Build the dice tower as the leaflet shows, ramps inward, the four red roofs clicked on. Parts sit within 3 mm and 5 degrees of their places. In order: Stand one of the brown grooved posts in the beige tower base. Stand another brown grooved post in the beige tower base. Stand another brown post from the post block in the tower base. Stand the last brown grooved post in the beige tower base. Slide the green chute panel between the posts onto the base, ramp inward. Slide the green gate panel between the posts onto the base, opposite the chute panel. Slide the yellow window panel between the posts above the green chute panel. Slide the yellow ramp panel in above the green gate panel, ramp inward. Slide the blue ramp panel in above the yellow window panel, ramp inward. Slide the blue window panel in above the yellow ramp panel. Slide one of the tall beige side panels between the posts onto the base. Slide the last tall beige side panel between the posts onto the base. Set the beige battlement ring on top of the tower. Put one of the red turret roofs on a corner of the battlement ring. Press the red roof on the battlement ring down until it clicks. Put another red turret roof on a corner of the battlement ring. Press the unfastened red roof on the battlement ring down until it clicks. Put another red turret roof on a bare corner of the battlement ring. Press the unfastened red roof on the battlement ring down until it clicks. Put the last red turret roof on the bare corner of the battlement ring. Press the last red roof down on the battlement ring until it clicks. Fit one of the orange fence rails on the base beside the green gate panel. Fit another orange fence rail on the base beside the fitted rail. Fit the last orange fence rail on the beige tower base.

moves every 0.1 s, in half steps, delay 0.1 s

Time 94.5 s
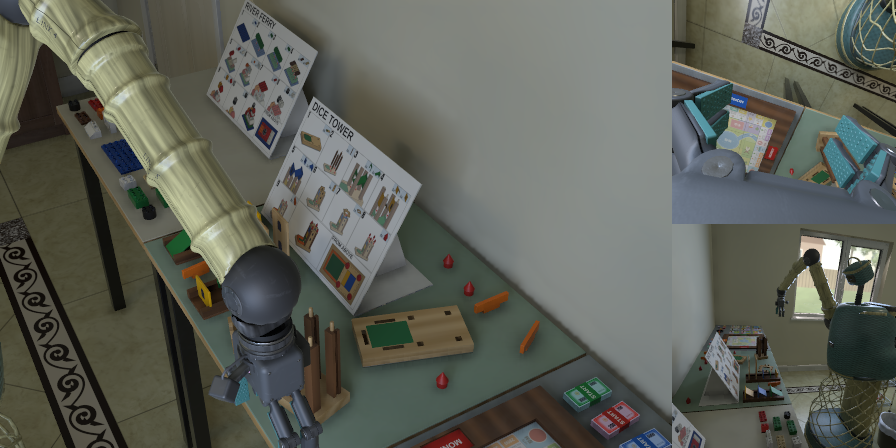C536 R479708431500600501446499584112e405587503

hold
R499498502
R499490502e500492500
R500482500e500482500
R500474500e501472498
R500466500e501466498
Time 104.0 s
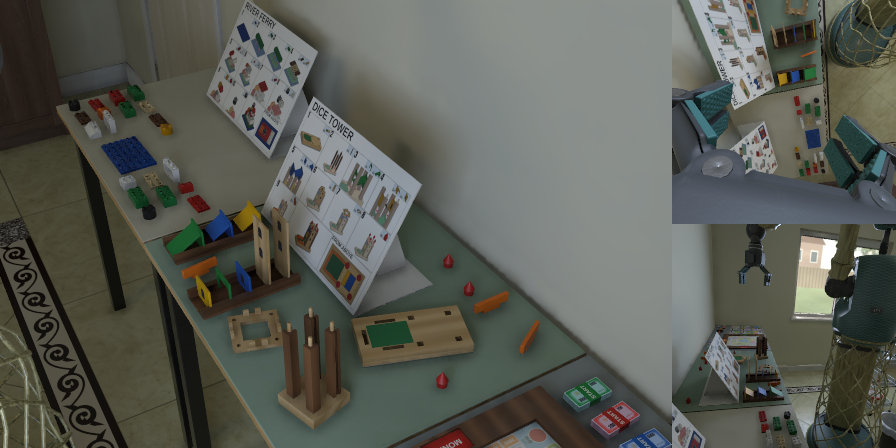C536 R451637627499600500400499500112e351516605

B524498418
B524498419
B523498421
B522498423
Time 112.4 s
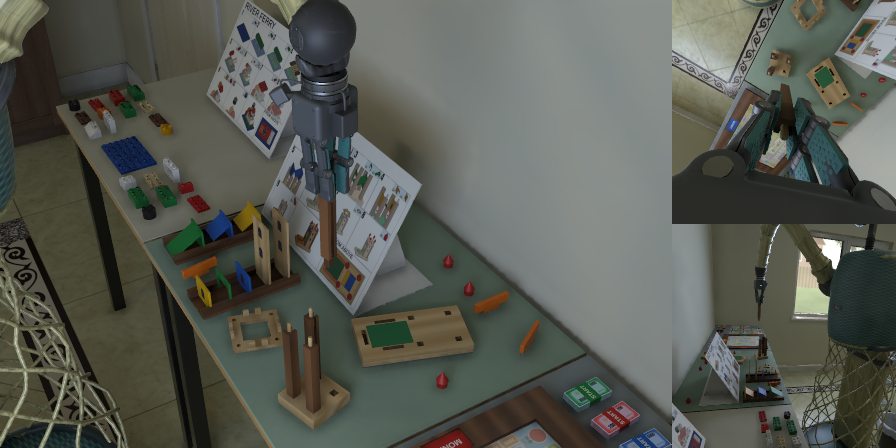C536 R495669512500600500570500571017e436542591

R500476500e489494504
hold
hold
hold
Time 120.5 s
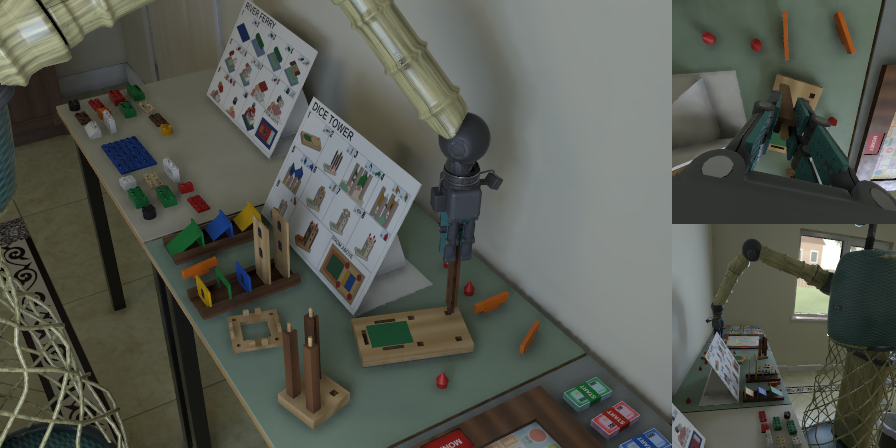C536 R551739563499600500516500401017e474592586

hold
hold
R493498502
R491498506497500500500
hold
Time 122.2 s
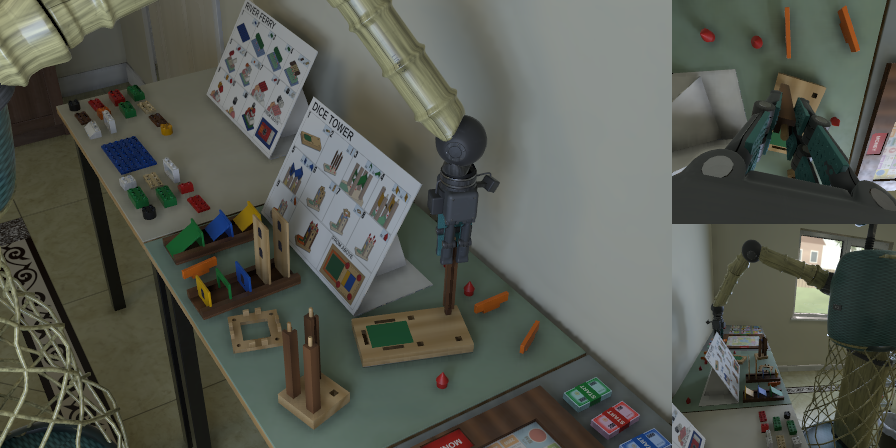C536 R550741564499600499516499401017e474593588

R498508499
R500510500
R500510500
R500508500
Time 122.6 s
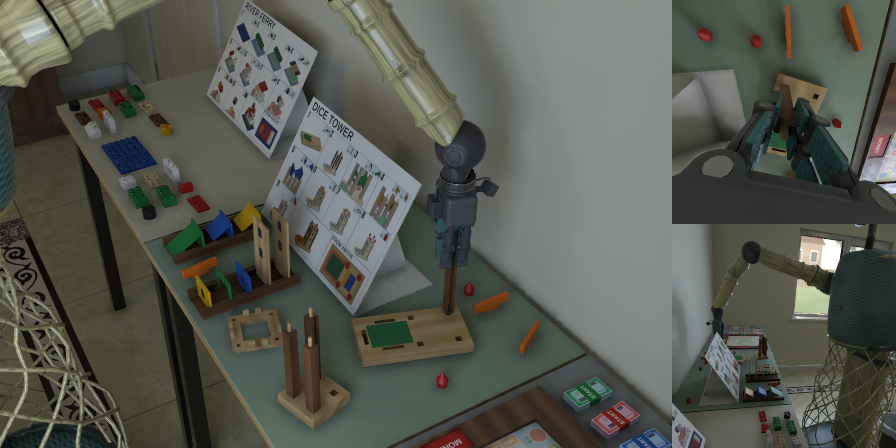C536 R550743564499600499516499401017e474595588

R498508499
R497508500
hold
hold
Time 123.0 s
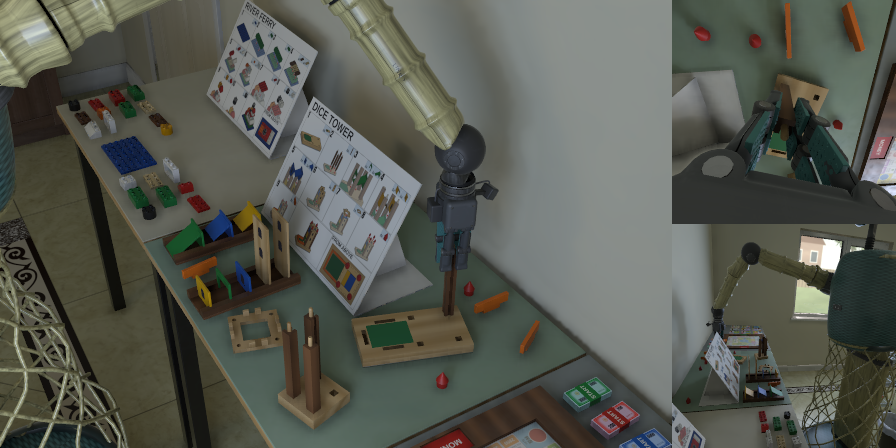C536 R550745564499600499516499401017e475596587

R500500500
hold
hold
hold
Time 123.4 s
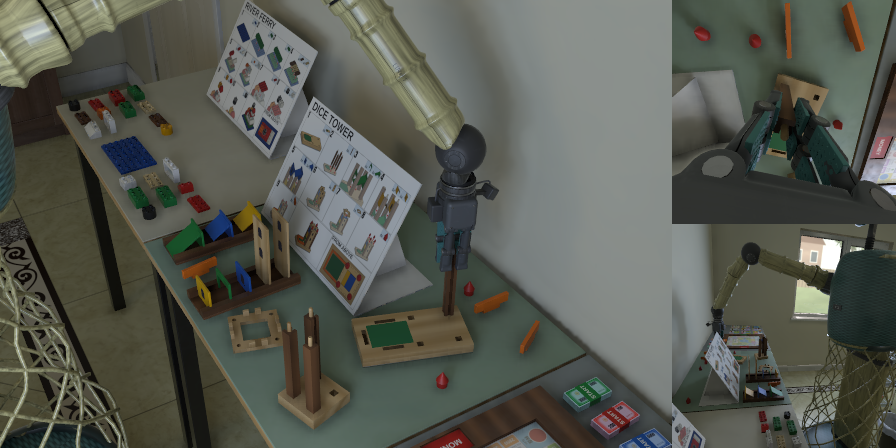C536 R550745564499600499516499401017e475596588

R499500502500500500517
hold
hold
R498498499
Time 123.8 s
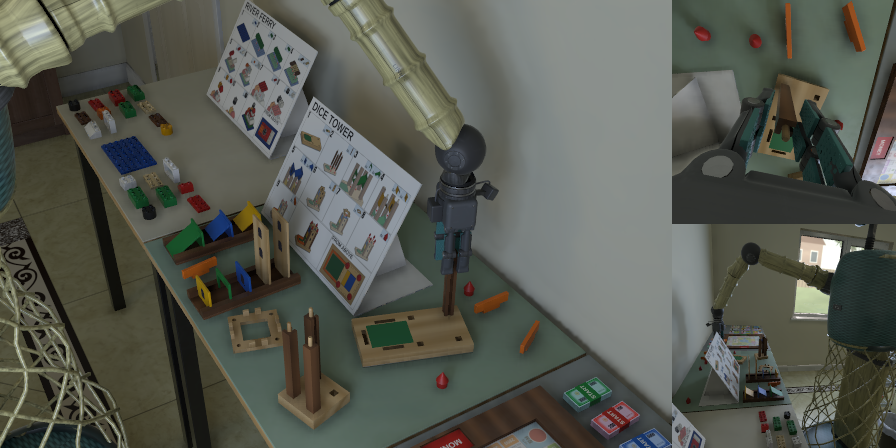C536 R550745564499600499516499401035e475596588

R498496499
R498484499
R499470502
R499450502
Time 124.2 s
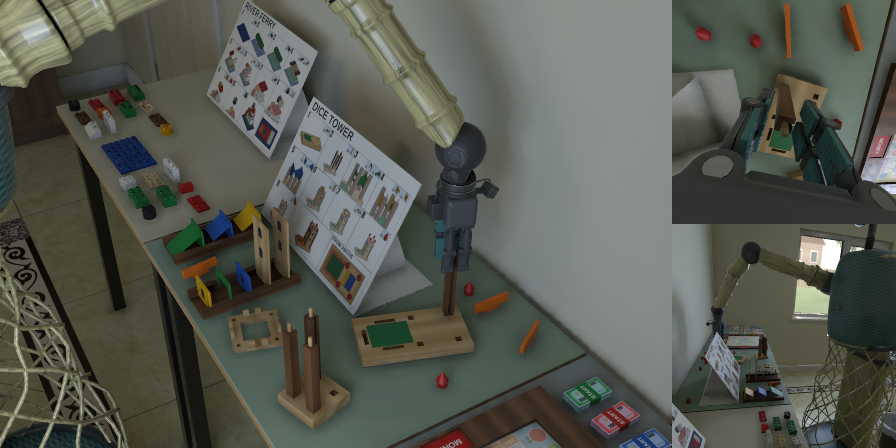C536 R550743564499600499516499401035e475595587

R497434500
R485428494500496500500
R470428483500492500500
R447442464500486500500
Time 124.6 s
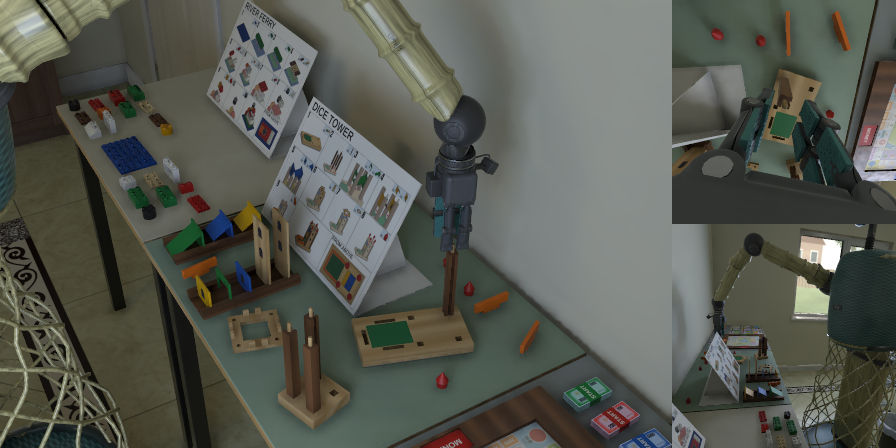C536 R549731564499600499518500402035e471585588

R424462449500480500500
R405482437500474500500
R397498431500470500500
R393508429500470503500
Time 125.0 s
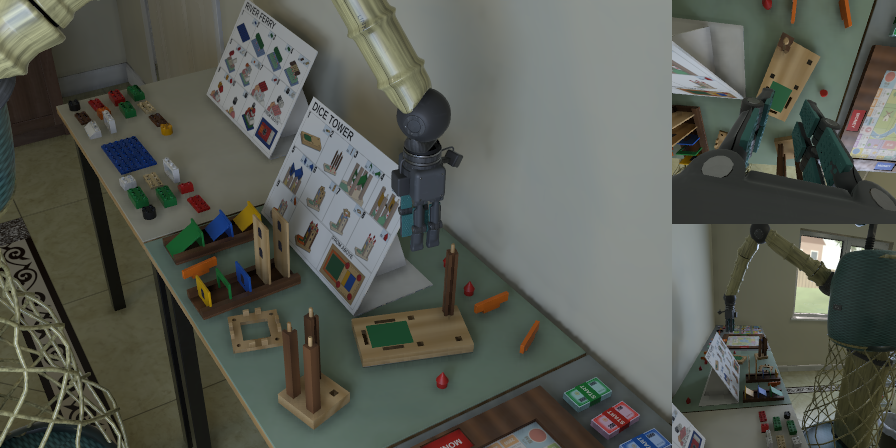C536 R533722553501600500532499405035e467567579

R393514429500468503500
R397520431499468502500
R400522434499470502500
R410522441500474503500
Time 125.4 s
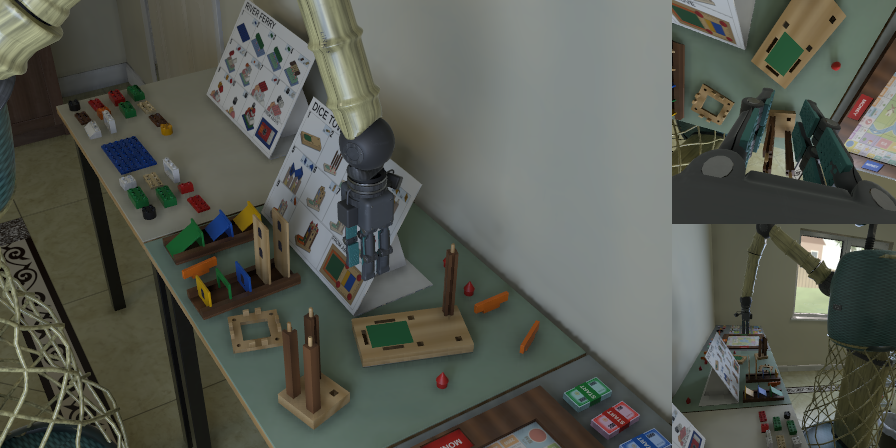C536 R507725536500600500556500417035e469556557

R421520449502480501500
R435518457500484500500
R446514465499488502500
R457510474499490502500
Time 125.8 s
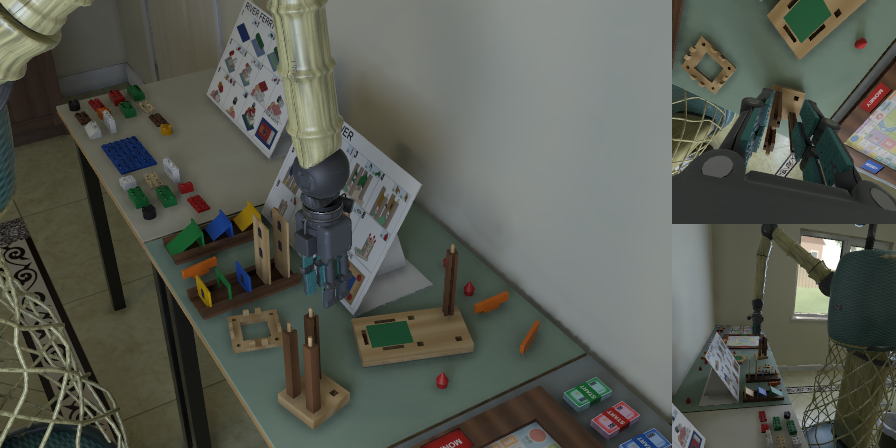C536 R491730525500600501568500427035e472553533

R467508481499494502500
R481504489500496500500
hold
R500500500
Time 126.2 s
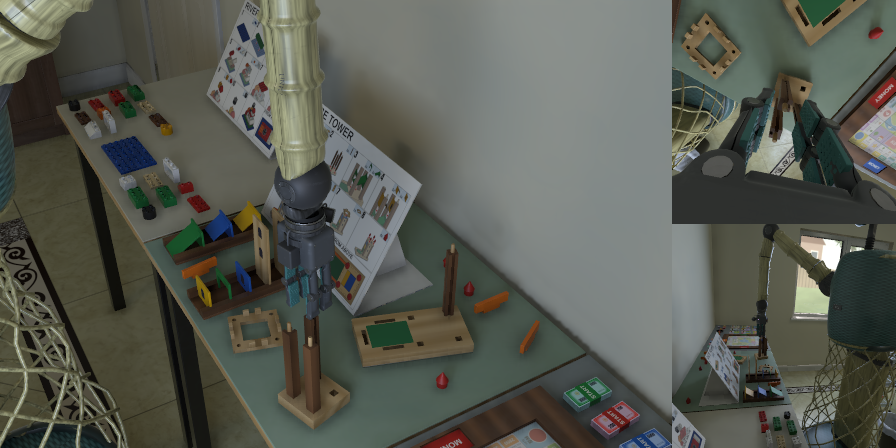C536 R485731522500600501572501430035e473554524

hold
R499500502
R500520500
R500550500500502500500
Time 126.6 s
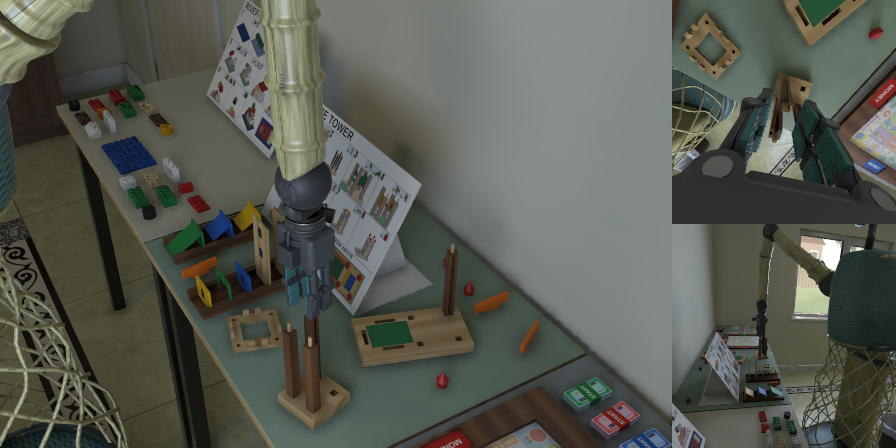C536 R486732522500600501571500430035e473554524

R500564500
R502560501
R500536500
R497512500
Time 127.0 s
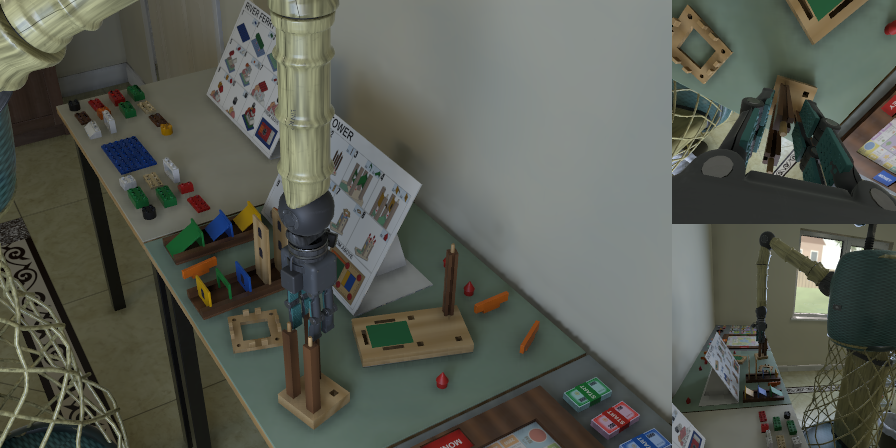C536 R486745522499600500571501429035e480565519

hold
hold
R500498500500500500466
hold
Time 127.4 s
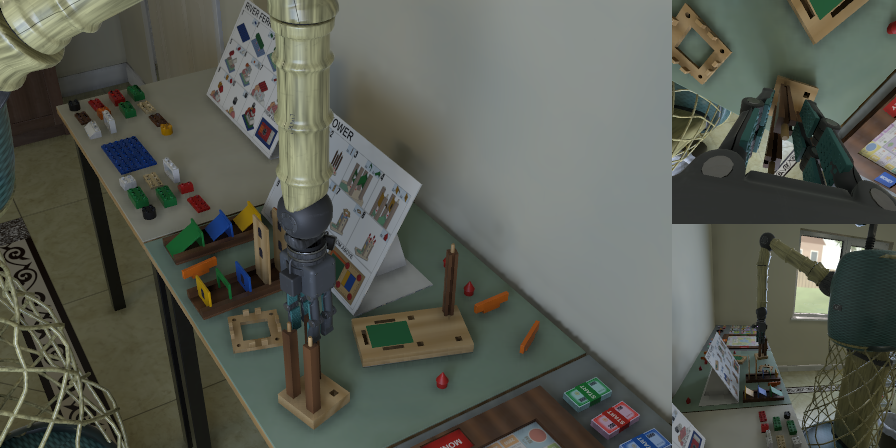C536 R486745522500600501571500429035e481567518

hold
hold
hold
R499490502
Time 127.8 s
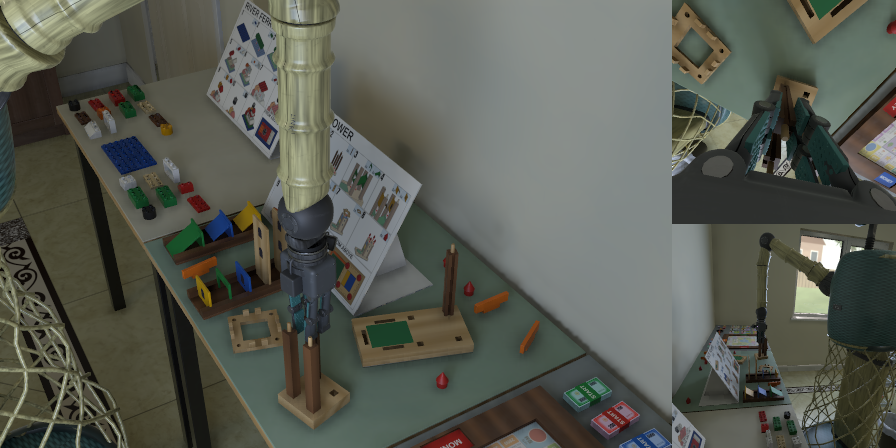C536 R486745521500600501571500429017e481567518

R499478502
R499466502
R497462500
R509466512500502500500
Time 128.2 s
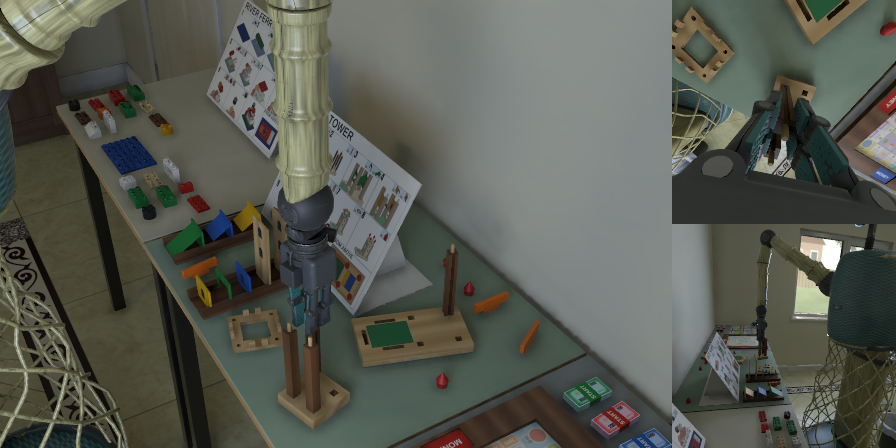C536 R486740522500600501571500429017e478563520

R528474526500506500500
R549482541500514500500
R560486554500520500500e492502598
R574488565500528500500e490510614
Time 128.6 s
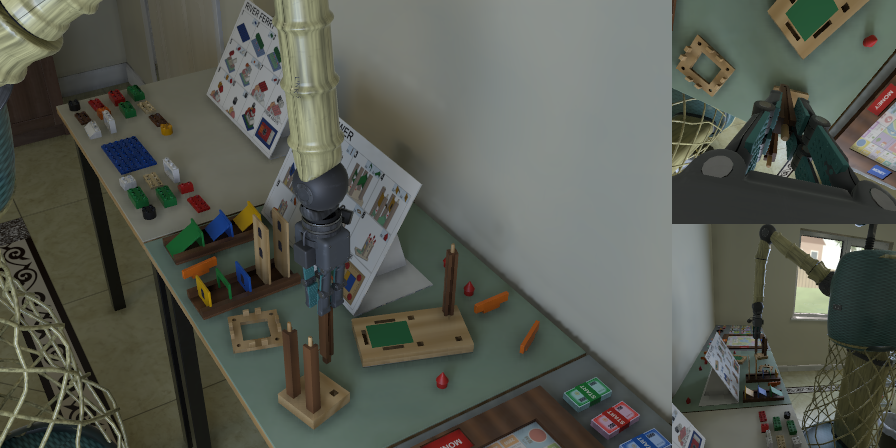C536 R492735527500600501567501425017e475558531

R583492573500534500500e488522628
R588496580500538500500e485534635
R589498581498540499500e482544629
R584500575500538497500e484548610
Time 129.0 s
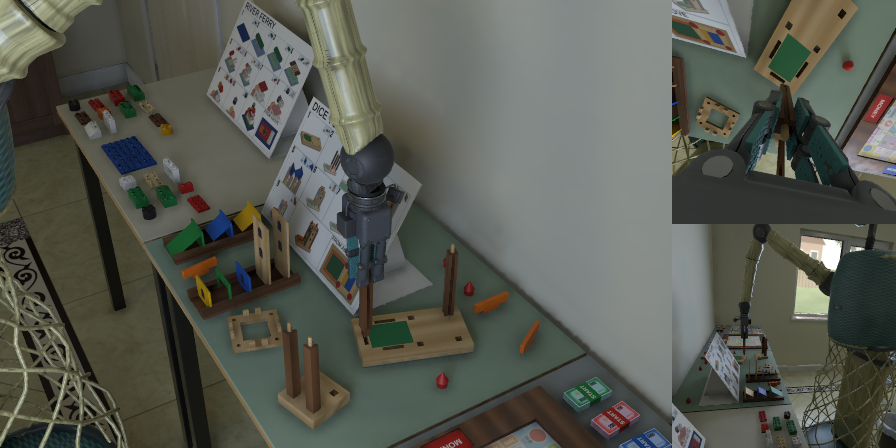C536 R512734544499600501542501409017e473563560

R574504565501532498500e488550588
R562506553501524498500
R551510542501518498500
R534514528501512498500
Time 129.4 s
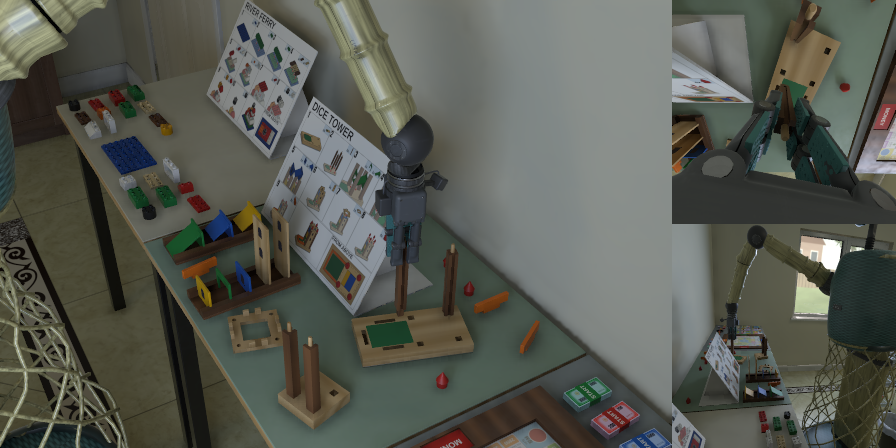C536 R527735557499600500523501403017e469574582

R519518514501508498500
R506514505
hold
R497500500
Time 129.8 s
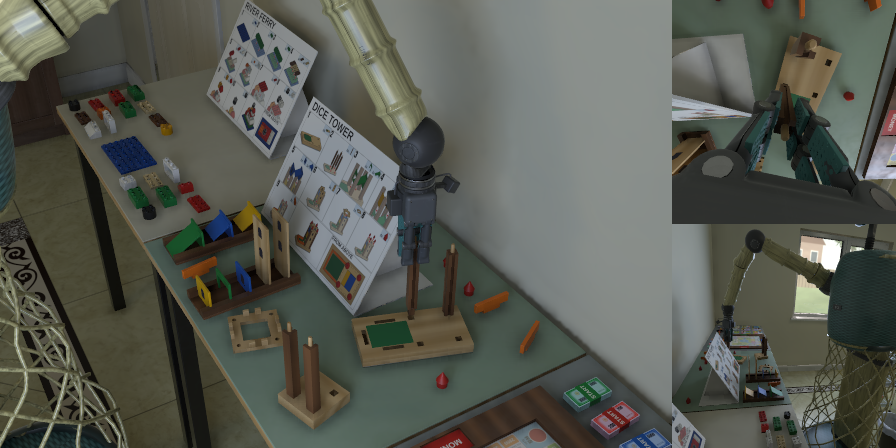C536 R532738561499600501516501401017e470580585

hold
hold
R498500499
R498504499497500500500
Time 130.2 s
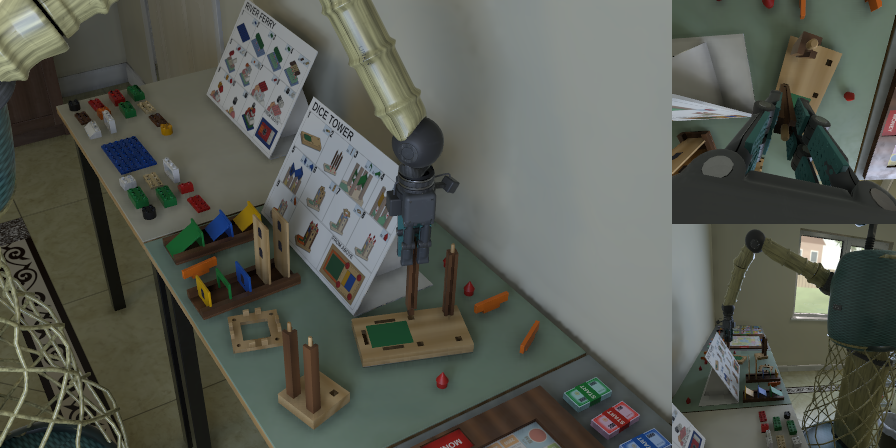C536 R532738561500600501516501401017e470580585

R498506499
R499504502498500499500
R500504500
R498508499
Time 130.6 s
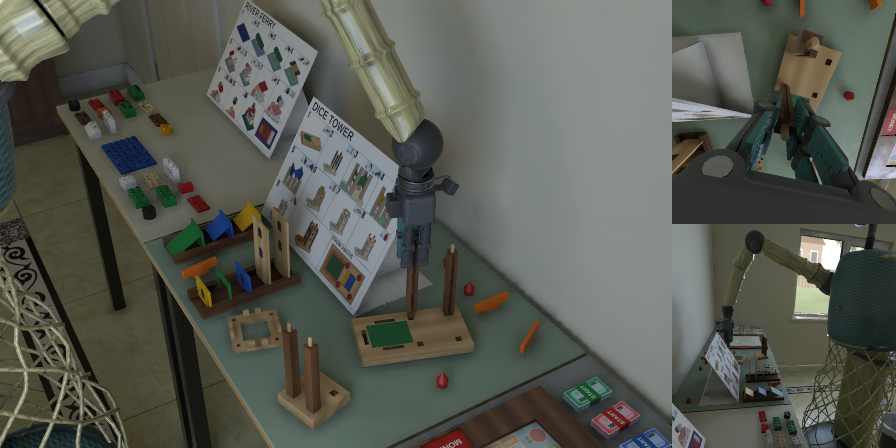C536 R532740561500600500516500401017e470582586

R498510499
R499510502
R499508502
R499508502
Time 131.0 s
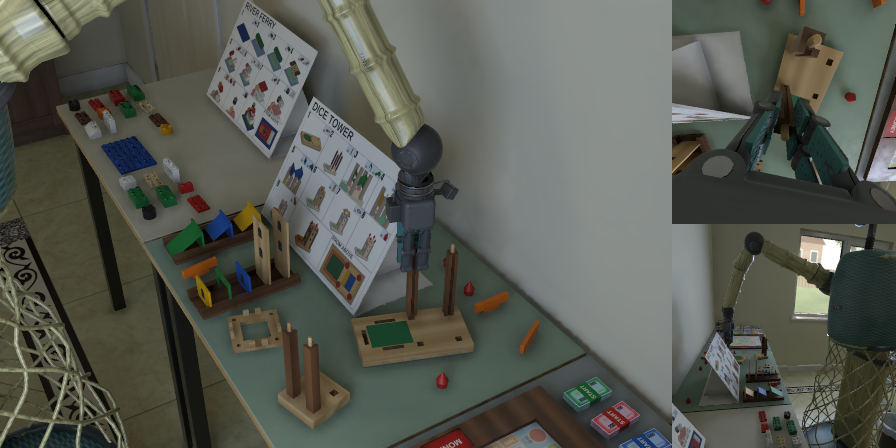C536 R532742561500600500516500401017e471583586

R500508500
R498510499
R498510499
R500510500
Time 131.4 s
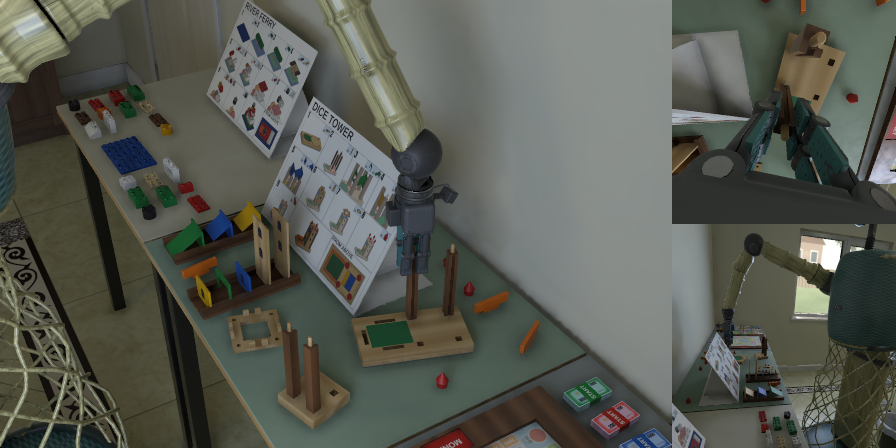C536 R532744561500600500516500401017e472585586

hold
hold
R497502500500500500517
hold
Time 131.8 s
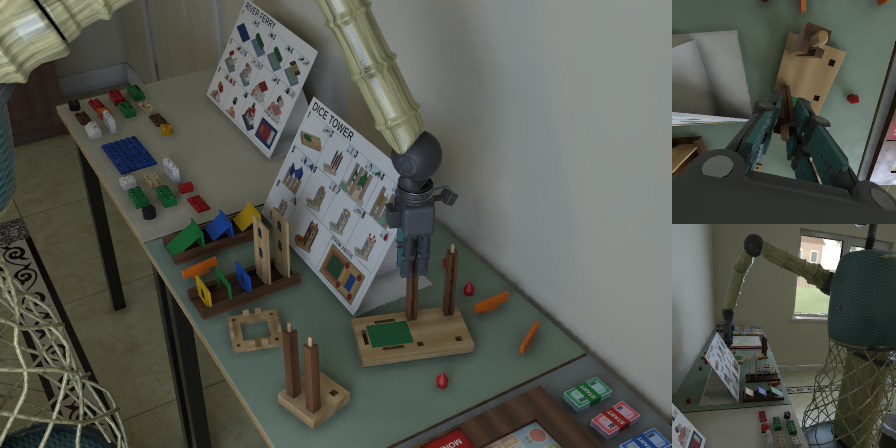C536 R532745561500600500516500401017e472586586

R500502500
hold
R499492502
R497472500
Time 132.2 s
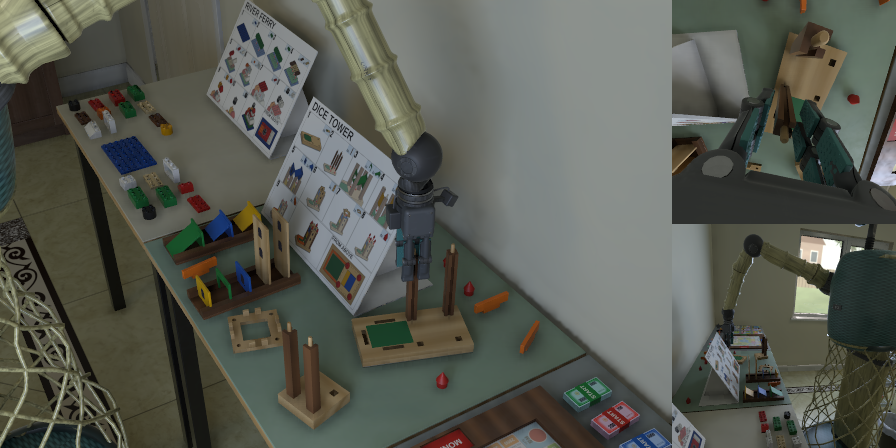C536 R532746561500600500516500401035e472586586

R498450499
R499438502
R494440498
R483458480500504500500
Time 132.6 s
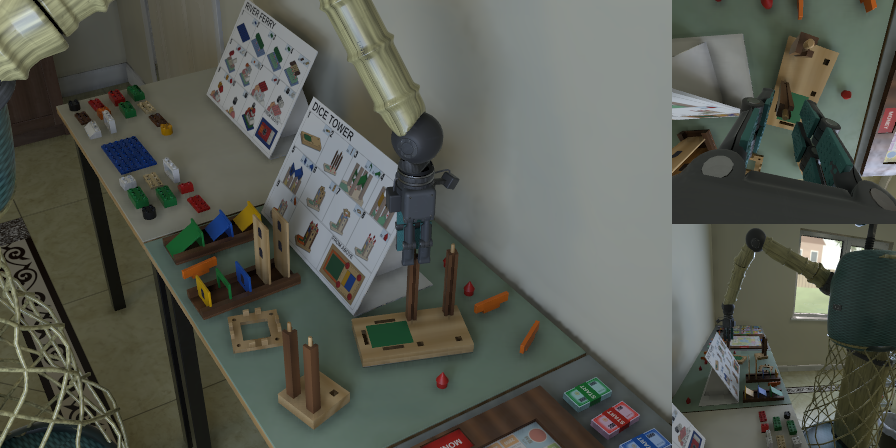C536 R532735561500600500516500401035e469579586

R468476462500512500500
R456486445500520500500
R447488434499528502500
R437490424500536500500
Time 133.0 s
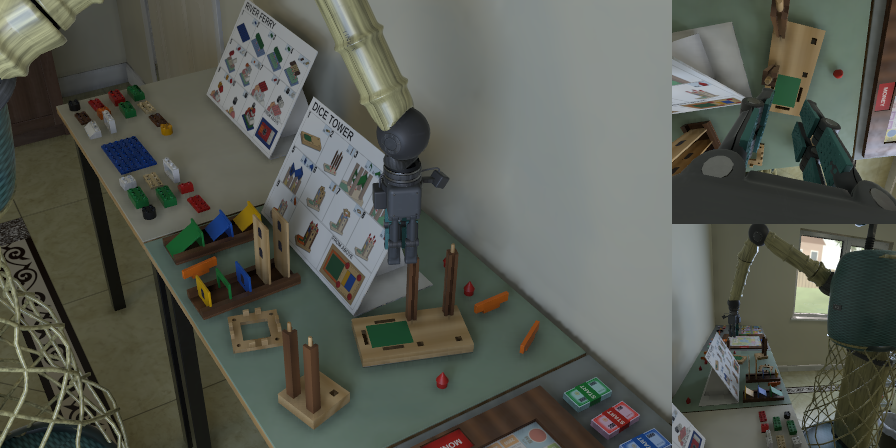C536 R525730553500600500508500400035e467571582

R429492415500544500500
R423494406500550500500
R422496403500552500500
R424500407500550500500
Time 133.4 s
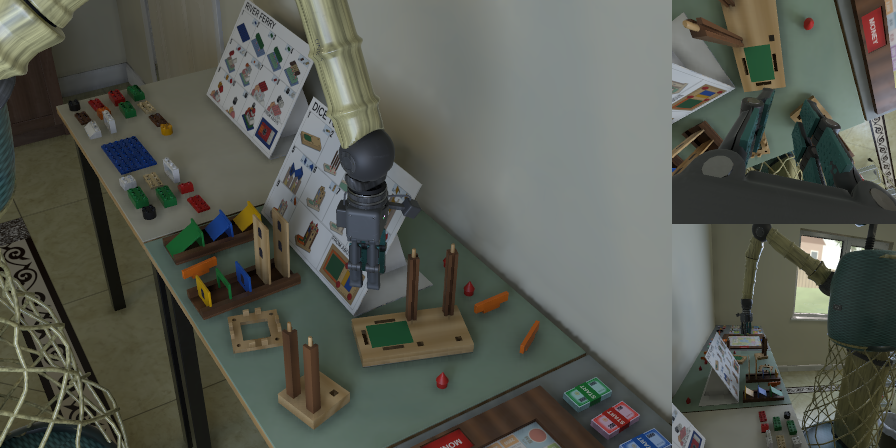C536 R508728532501600500471500404035e469563569

R429502415500546500500
R437502424499540502500
R445504432499534502500
R455506447500526500500
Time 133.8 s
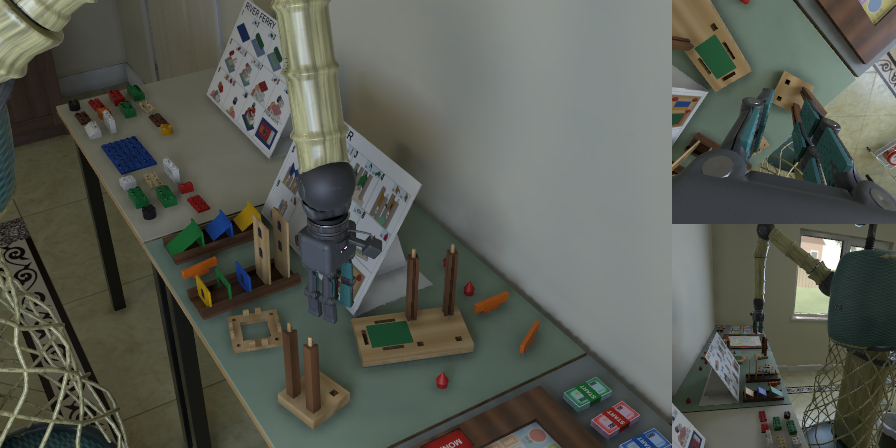C536 R493728514500600500441500419035e472557548

R463508455500518500500
R474510468500512500500
R484510481499508502500
R492506491499504502500
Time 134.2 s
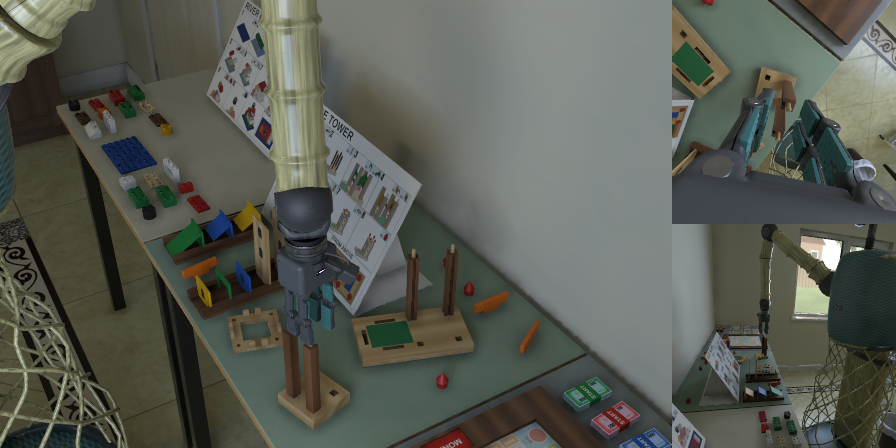C536 R486731505501600501431501428035e473555528

R497500500
hold
hold
hold
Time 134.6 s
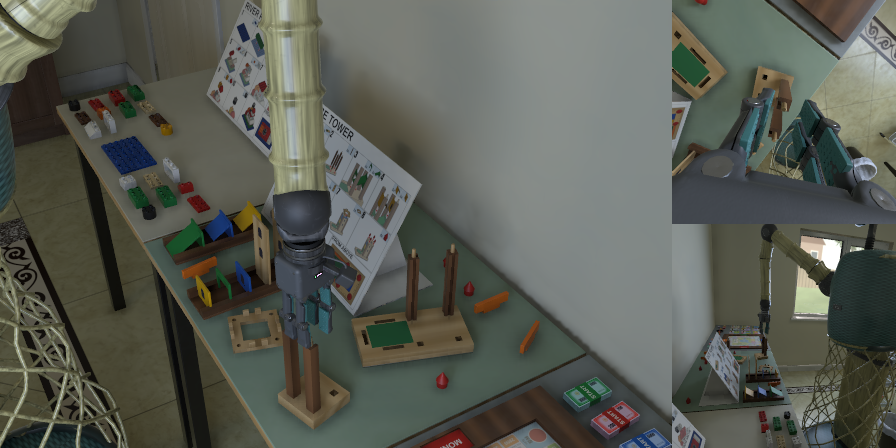C536 R486731505500600500430500429035e474556528

R499526502
R500552500
R501554496
R502542497e496538323
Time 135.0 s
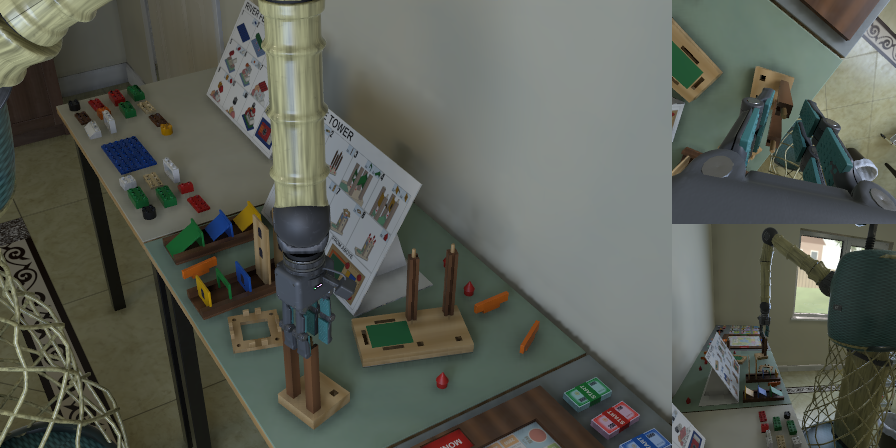C536 R486738504500600500430500429035e476560518

R499534502e491540344
R498524503e495534412
Re498516466
Re499504492
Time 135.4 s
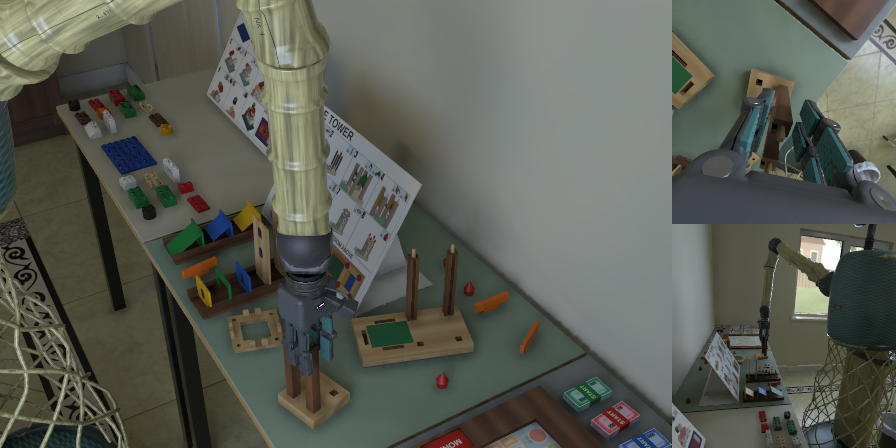C536 R486745504500600501430500429035e476568489

Re502502501
Re505504506
Re506504509
Re506506509
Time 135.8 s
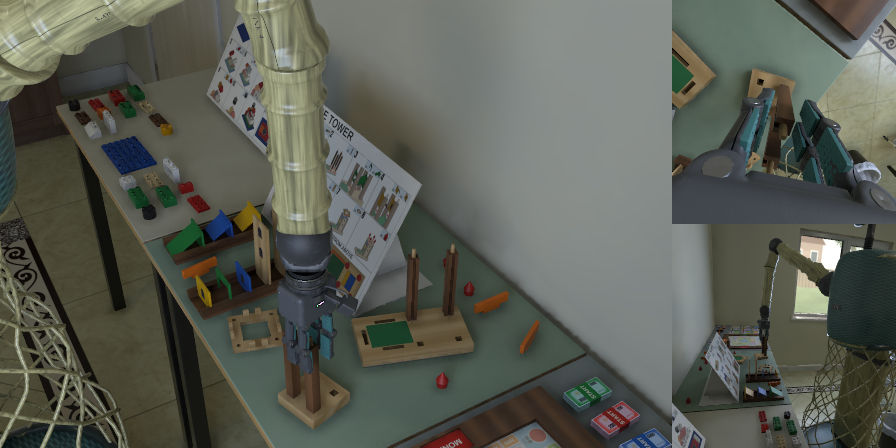C536 R486744504500600500430500429035e475568487

Re504504508
Re502504507
Re502502504
R501500498500500500466
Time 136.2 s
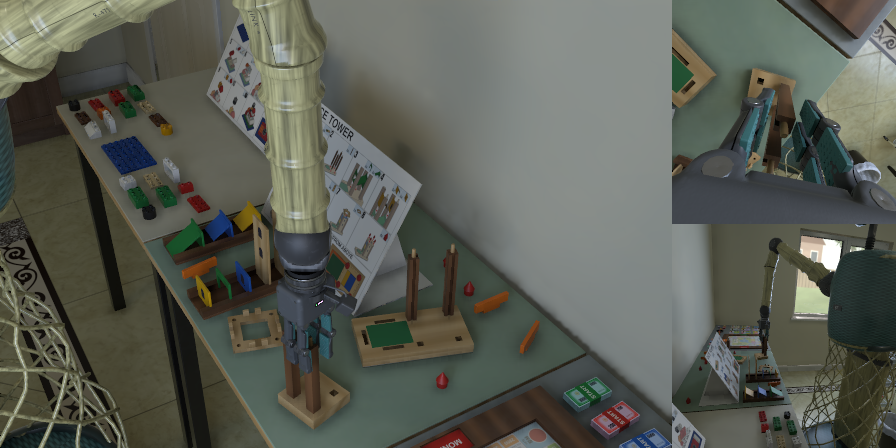C536 R486745505500600500430500429035e476568488

hold
hold
R495498504
R496496502
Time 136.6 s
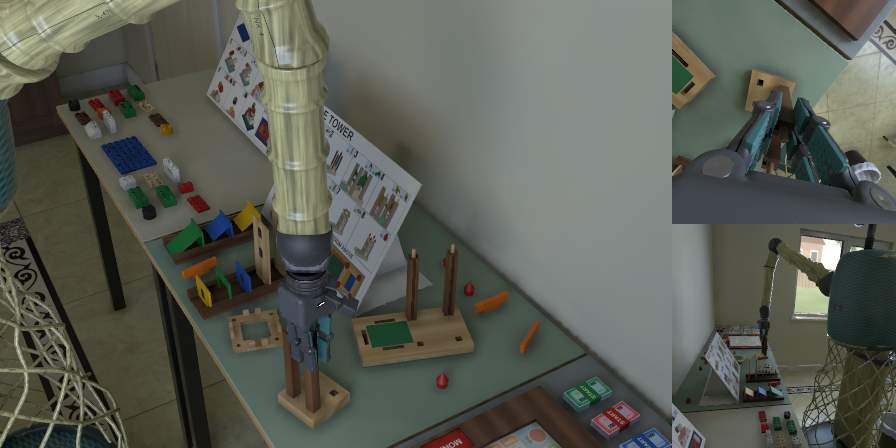C536 R486745504500600500430500429017e476568488

R497486500
R500476500
R502468501e489466529
R502464504e482468504
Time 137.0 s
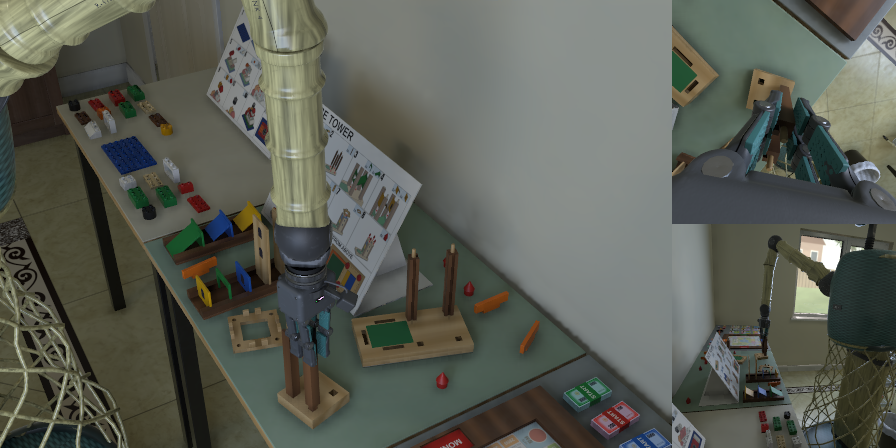C536 R486741504500600500430500429017e475565493

R511466513500504500500e477478468
R527476525500508500500e478494442
R543486536500512500500e488510446
R558488546500516500500
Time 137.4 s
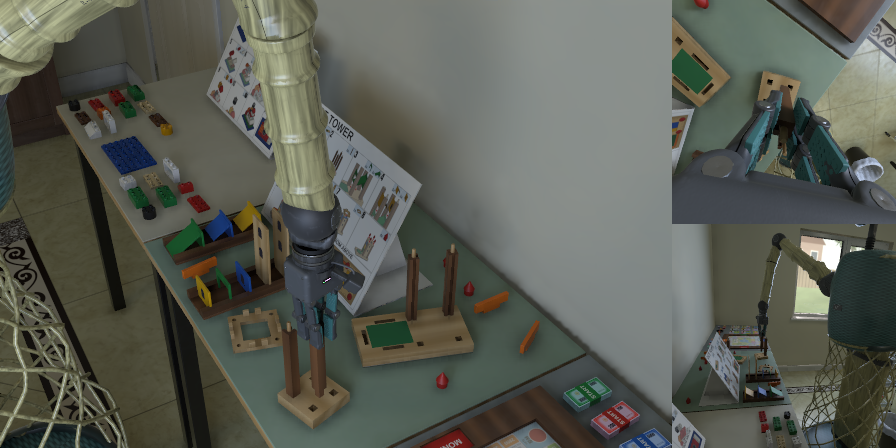C536 R489735507500600500428500431017e471560487

R567490554500522500500
R574492562501528498500
R581492569501534498500
R587494571501538498500
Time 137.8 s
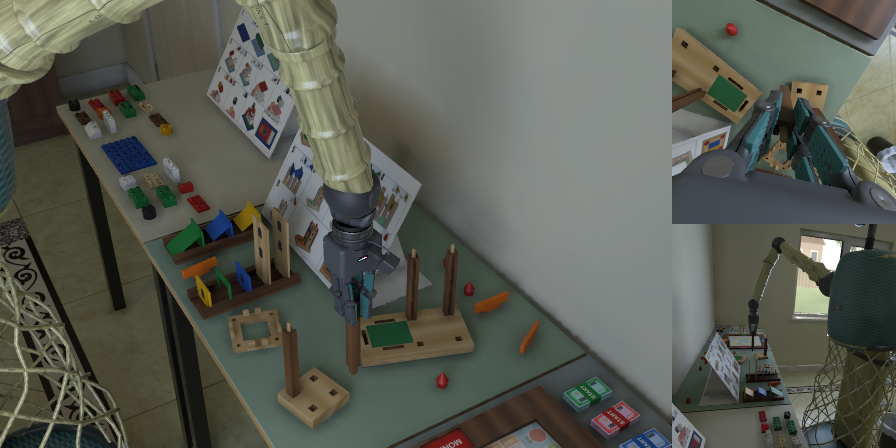C536 R504733519500600500417500444017e472565482

R583500569500536497500e528536526
R577502564500532497500e528538526
R568502555501526498500e526532532
R559502548501522498500
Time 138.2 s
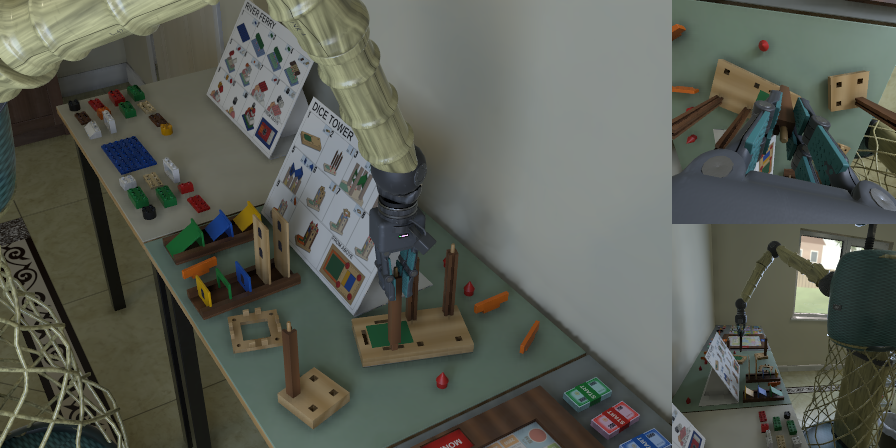C536 R522733534500600500405500468017e478573488

R549506541501518498500
R538510533501514498500
R523514519501508498500
R510516510
